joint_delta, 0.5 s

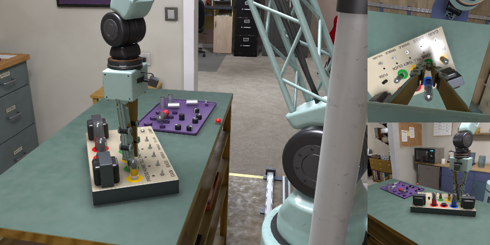R joints 6 22 130 1 28 156, 569 -57 105, 0 1 -100, -28 96 1, 18. Torso joints 101. Base. Camera -98 750 595, 48 -80 -37, -86 -52 -1

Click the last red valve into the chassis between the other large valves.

R501496499502504498510 B500500500
